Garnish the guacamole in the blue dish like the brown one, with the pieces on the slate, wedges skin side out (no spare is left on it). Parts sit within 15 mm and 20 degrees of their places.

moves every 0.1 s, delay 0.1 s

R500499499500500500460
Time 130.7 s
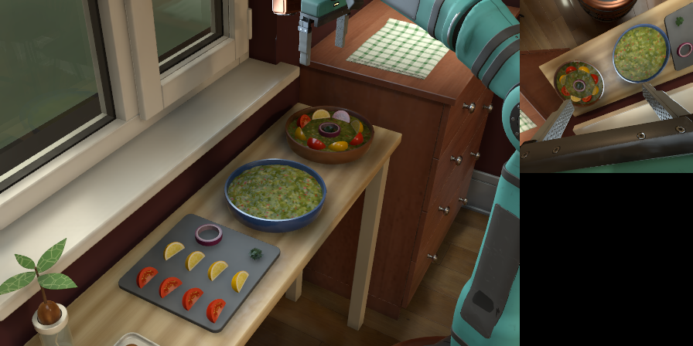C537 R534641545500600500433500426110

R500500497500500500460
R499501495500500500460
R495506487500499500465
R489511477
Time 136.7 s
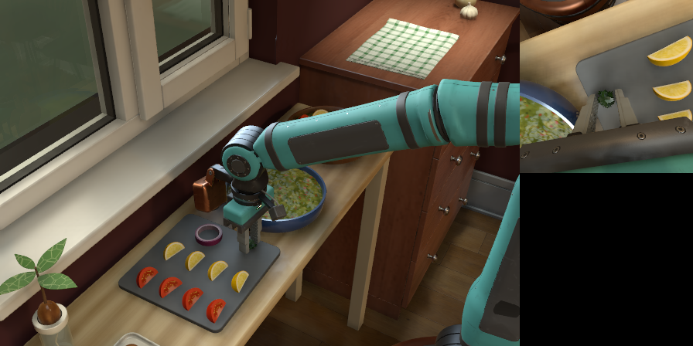C537 R496719479500600500442500419028

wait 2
R501497500
R501496500
R501491500
R501487500
R501480501
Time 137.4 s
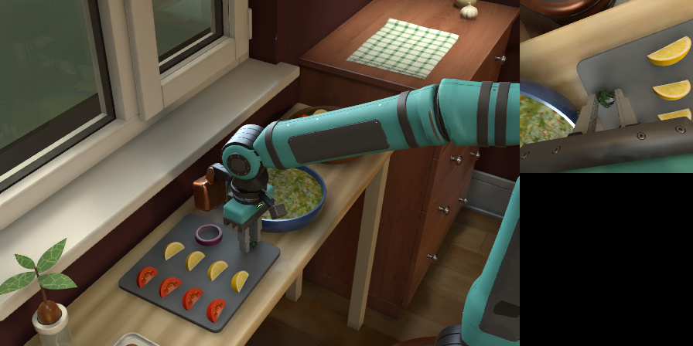C537 R496717479500600500442500419028

R502476503500499500500
R505472511500497500500
R509470521500494500500
R513471533500492500500
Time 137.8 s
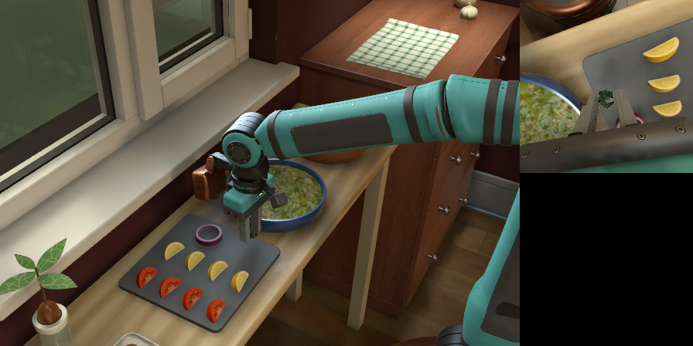C537 R497710481500600500444500417028

R516474542501489500500
R518482547501488500500
R519489549501487500500
R519496549500487500500
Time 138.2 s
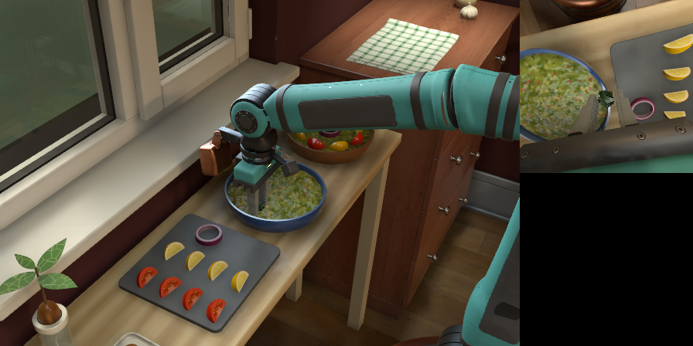C537 R502702497500600500456500410028

R518502549500488500500
R518509547501488500500
R516516542501490500500
R513520531501492500500
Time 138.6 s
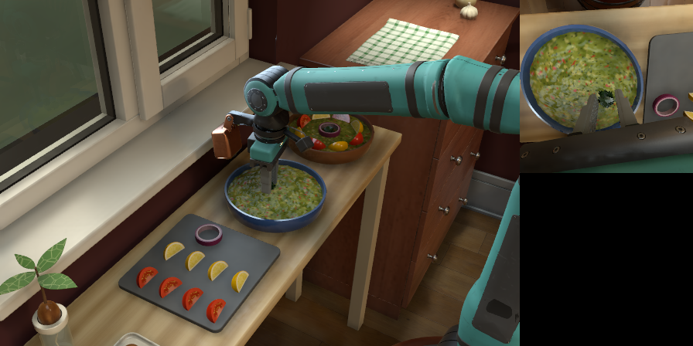C537 R507703511500600499467499405028

R509522520501495500500
R504520510
R502517504
R500511500500499500500
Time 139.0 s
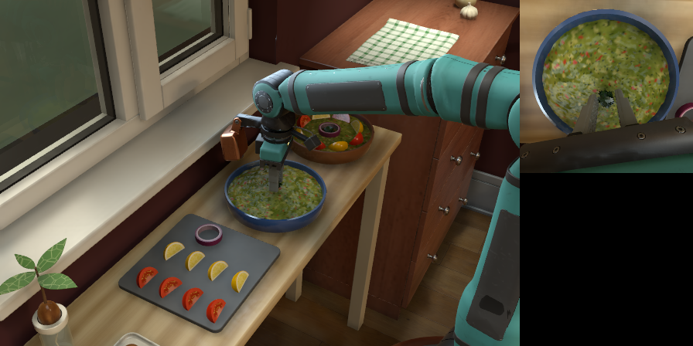C537 R510711518500600500473500404028

R501507499
hold
hold
hold
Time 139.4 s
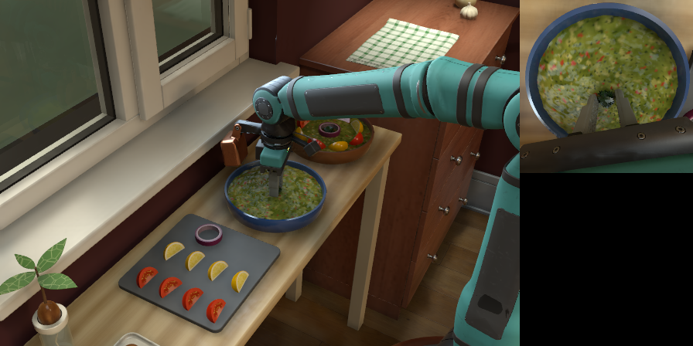C537 R510713519500600500474500404028

R500499499500500500510
hold
hold
hold
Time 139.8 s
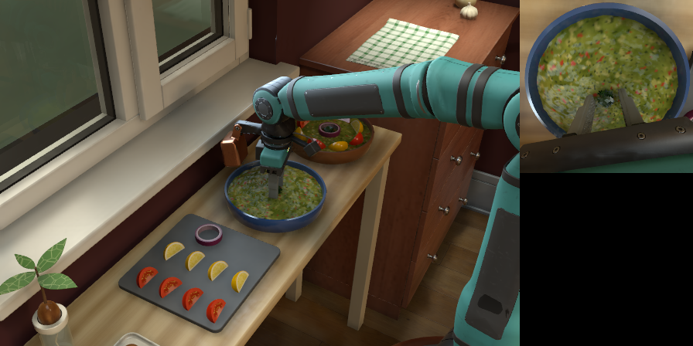C537 R510713518500600500474500404038

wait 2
R501494500
R501489500
R500482499
R499477497500499500533
R492476492500494500500
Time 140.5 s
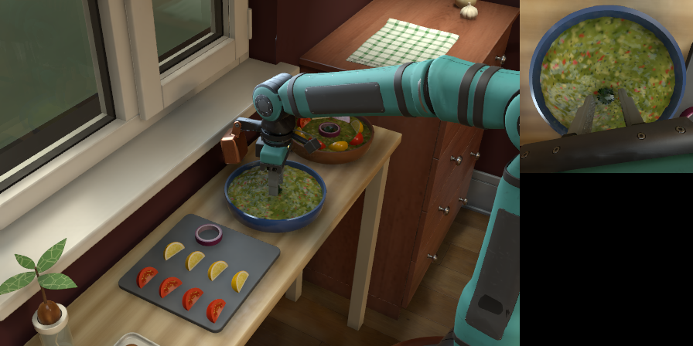C537 R510709518500600500474500403043

R484478485500487500500
R472485474500476500500
R462491466500468500500
R455496459500462500500
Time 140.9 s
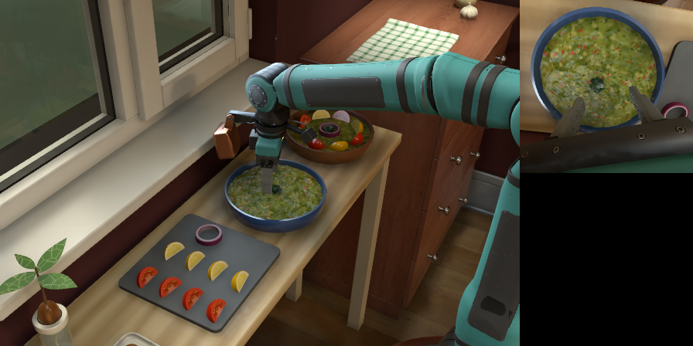C537 R504703513500600500491500400071

R452499456500460500500
R451503455500459501500
R451507455499459501500
R455515458499462500500
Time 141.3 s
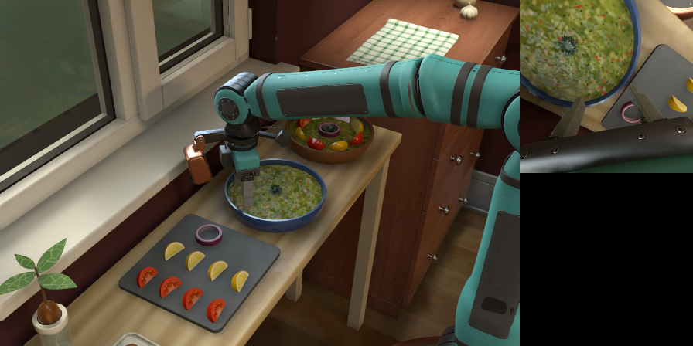C537 R488703499500600501536501407071

R460520463499467500500
R472522474499476500500
R483518484499485501500
R493511493
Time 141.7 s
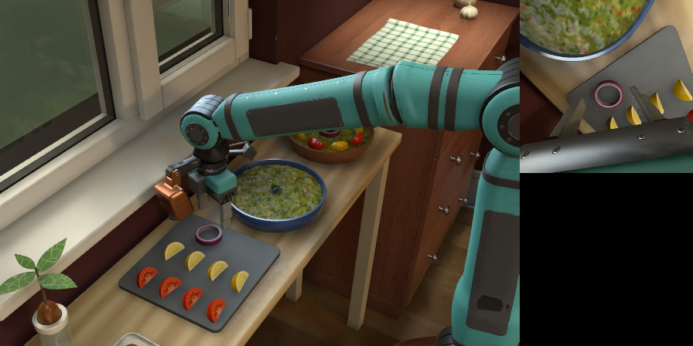C537 R475710487501600500567500426071

R498504497500497501500
hold
hold
R501499500
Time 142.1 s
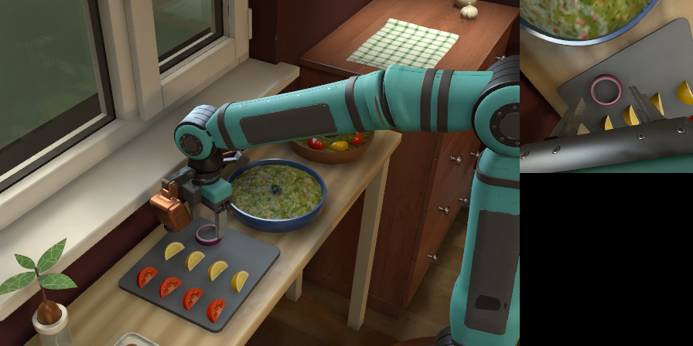C537 R474712486500600500570500429071

hold
R501501500
R501503500
R501506500
R500509500
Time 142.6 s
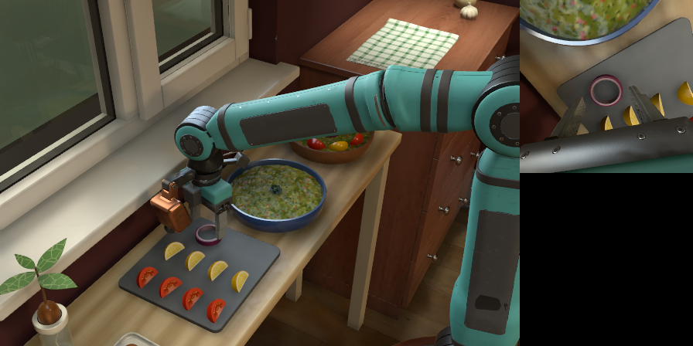C537 R474714486500600500570500429071

R500511500
R500512500
R501511500500500500497
R501508499500500500496
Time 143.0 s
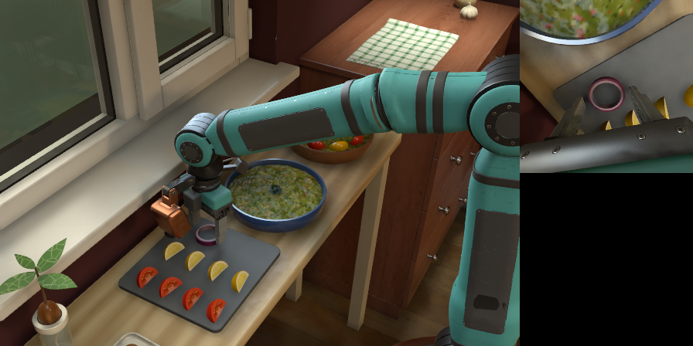C537 R474718486500600500570500429067

hold
R501501500500500500497
hold
R501499500500500500497
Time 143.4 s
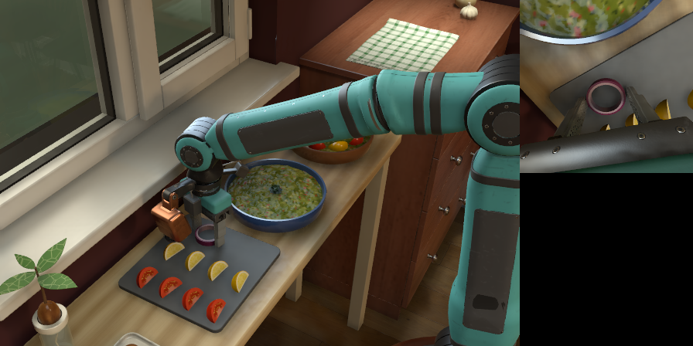C537 R474719486500600500570500429061

R501499500
R501499499500500500497
hold
R501499500500500500497
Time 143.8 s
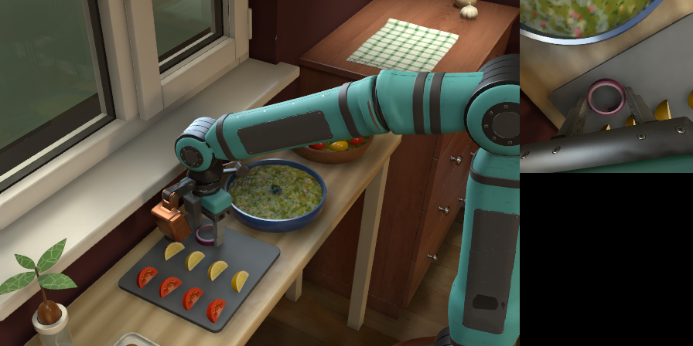C537 R474719486500600500570500429058

R501498500
R501494500
R501487500
R502478501
R504470503
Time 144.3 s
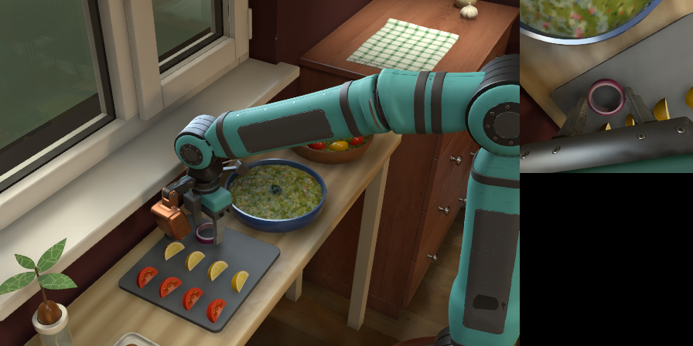C537 R474715486500600500570500429057

R511465509
R520464516
R531469526
R539477534
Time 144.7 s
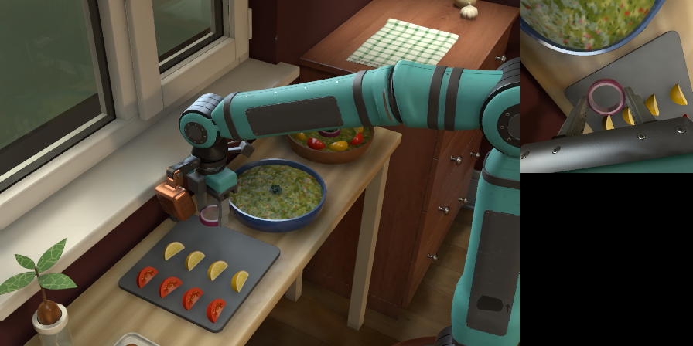C537 R480704492500600500570500429057

R544486539
R546494541
R547499541
R547503541
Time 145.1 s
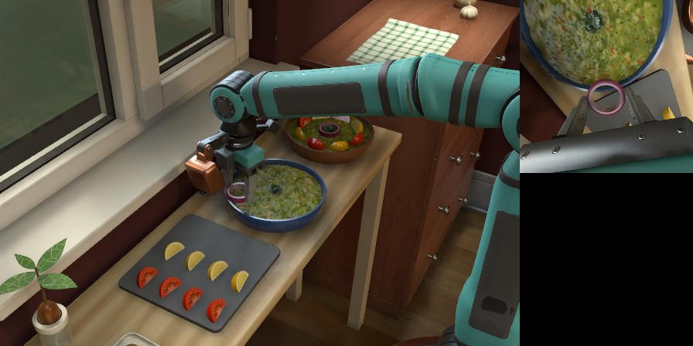C537 R495701506500600500570500429057

R545509539
R540515535
R531520526
R521522517
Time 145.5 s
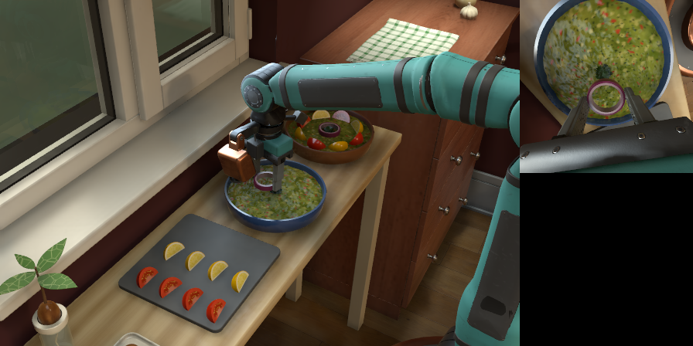C537 R507706516500600499570500429057

R511520508
R505517503
R501512500
R500507500
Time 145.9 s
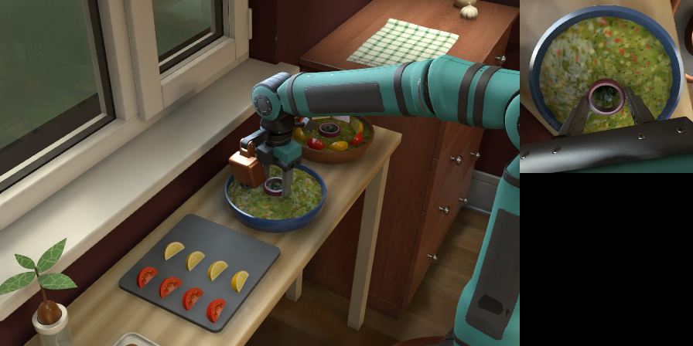C537 R510712518500600500570500429057

hold
hold
hold
R501499499500500501510
hold
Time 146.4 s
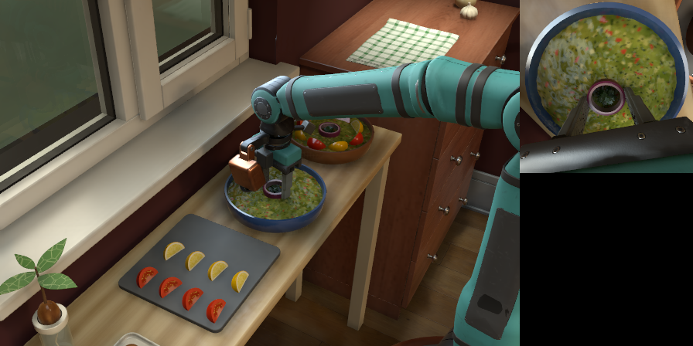C537 R509713518500600500570500429057

hold
hold
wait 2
R500495499
R500490499
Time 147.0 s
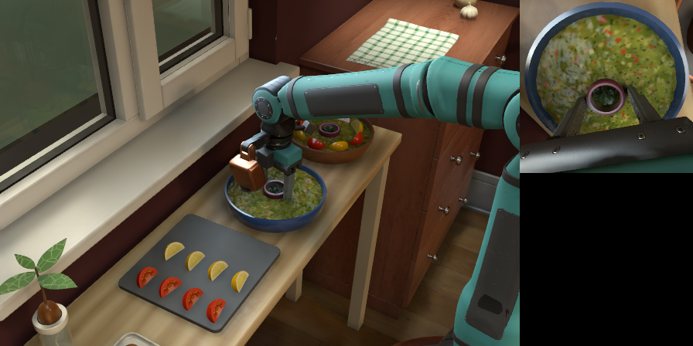C537 R510713518500600500570500429067

R500482499
R500477497500500499471
R497476489499499499500
R493479478499497499500
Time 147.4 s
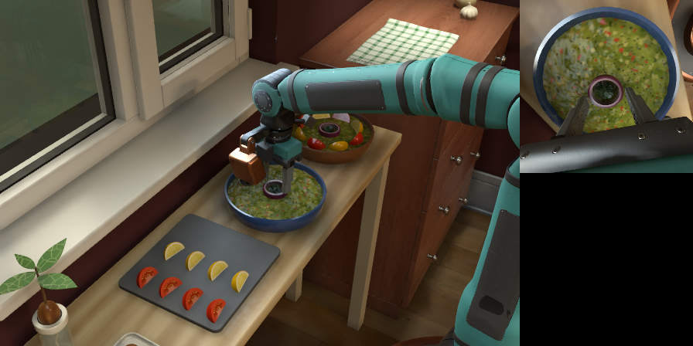C537 R509707517500600500571500429038

R487486461498494499500
R481492448498492498500
R478497438498491497500
R476499434497490497500
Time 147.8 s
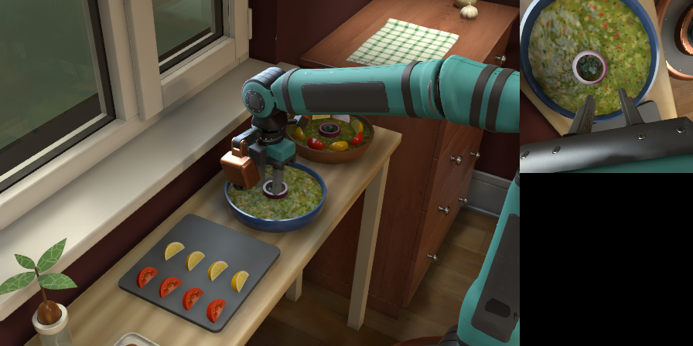C537 R503703500503600498577496436038

R476499432497490497500
R476499431497490497500
R476499431497490497500
R476499431497490497500
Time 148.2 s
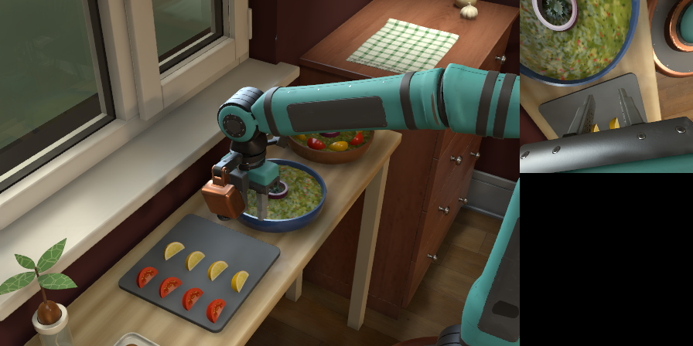C537 R496703480507600496583492444038

R476499431497490497500
R476500431497490497500
R476502431497490496500
R476505433497490497500
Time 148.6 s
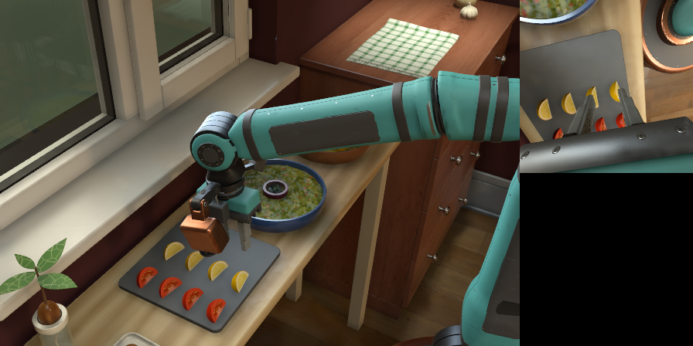C537 R486703454512599495589487456038

R477512438497491497500
R481517445497492497500
R487519460498494498500
R492517475
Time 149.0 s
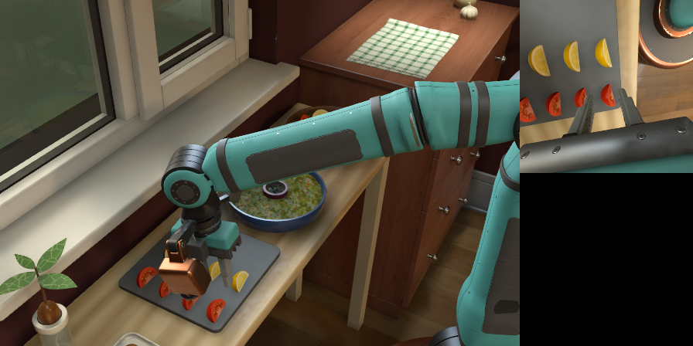C537 R480709437516599494592483464038

R497510489
hold
hold
hold
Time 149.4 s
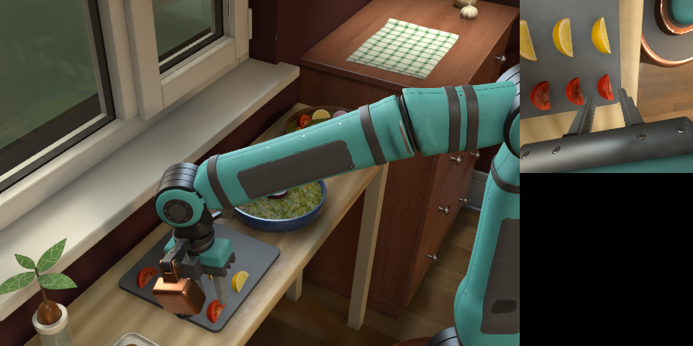C537 R479711435516599494592483465038

R501502500
R501505500
R501509500
R501511500500500500497
R501512500
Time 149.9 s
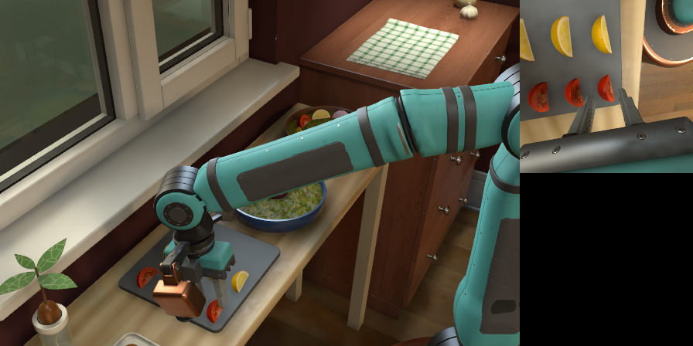C537 R479714435516599494592483465035

R502512500500500500497
R502510500
R502506500500500500497
R501503500
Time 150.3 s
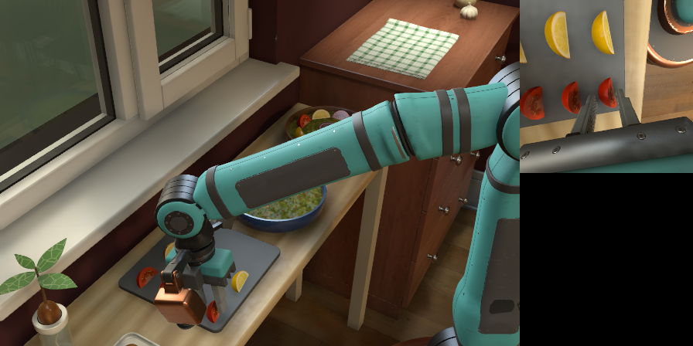C537 R479718435516598494592483465028

R501500500500500500497
hold
R501498500500500500497
hold
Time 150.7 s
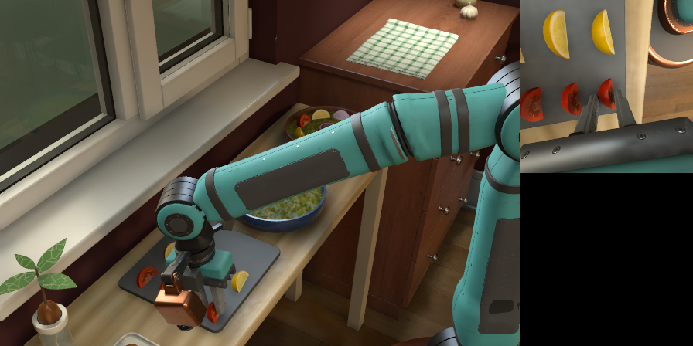C537 R479718435516598494592482465022

R501499500500500500497
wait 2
R501494500
R501487500
R501477501
